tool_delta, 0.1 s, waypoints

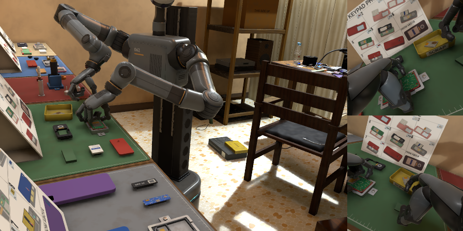R -342 404 1227, 20 94 -28, -89 6 -46, 23, tips 17 20 107, 26 73 109, 6 44 75, -13 40 66. L -267 437 1080, -7 99 10, 85 0 52, 28, tips 17 -16 108, 27 -77 109, 6 -44 75, -13 -41 66. Base. Camera 450, 2 34 94, 100 -6 0

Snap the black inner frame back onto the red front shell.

R500500500500499500499t500499500i500499500m500500500r500500500 L502499481500500500502t500501500i500499500m500500499r500500500 B500500500
